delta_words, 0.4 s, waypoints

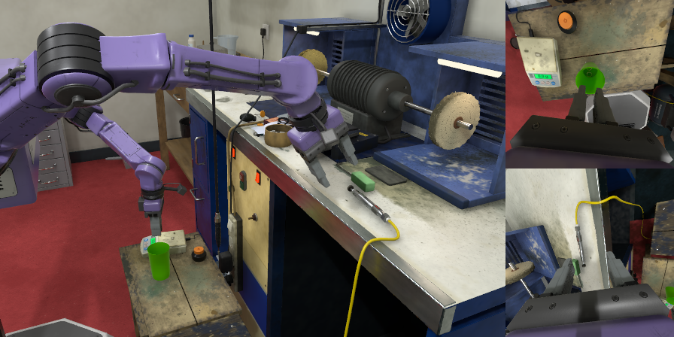R 165 342 754, 47 86 21, -79 51 -34, 60. L -301 740 1154, 0 100 0, 9 0 -100, 18. Camera 1301, 0 41 91, 100 -1 0

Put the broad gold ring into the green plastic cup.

R right 0 tipaway 0 L up 28 open 45
